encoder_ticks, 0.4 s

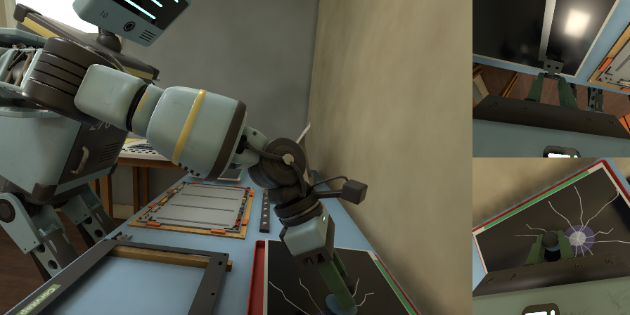R joints 114 37 -113 53 80 -41 42, 748 -418 58, 54 -14 -83, -25 -97 0, 26. L joints 91 75 -77 133 87 -92 59, 312 320 78, -21 0 -98, 1 -100 0, 29. Torso joints 409. Base. Camera 625 -767 311, -13 97 -19, 99 14 5
3343,2467,763,2647,2959,1582,2526,26,3078,2897,1170,3566,3039,998,2719,29,409,0,0,2048

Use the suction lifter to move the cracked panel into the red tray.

3333,2463,765,2640,2956,1589,2527,0,3078,2898,1170,3567,3039,999,2719,0,410,0,0,2048
